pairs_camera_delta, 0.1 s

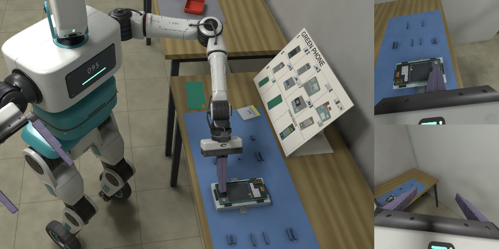R -300 122 758, 65 75 7, -69 63 -37, 128. L 117 210 1226, 4 98 21, -98 8 -18, 0. Base. Camera 1102, 9 -65 -75

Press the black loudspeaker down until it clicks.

L: position x=-1 y=+4 z=+8 rotation rx=+0.9 ry=-0.2 rz=+0.3 grip=+1 | base forward=+0 left=+0 turn_left=+0.0
